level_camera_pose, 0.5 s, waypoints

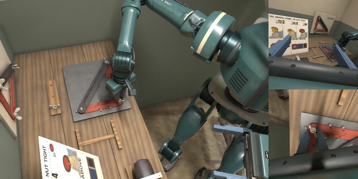R 15 804 557, 0 100 0, -74 0 -68, 19. L 257 541 228, -98 9 20, 19 -4 98, 110. Base. Camera 1679, 7 80 59, 100 -9 0
R504701389500600500426500432019 L564635307402509520519496598110 B500500500

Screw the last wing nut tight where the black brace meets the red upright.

R484694387500600500450500413024 L564635307402509520519497598110
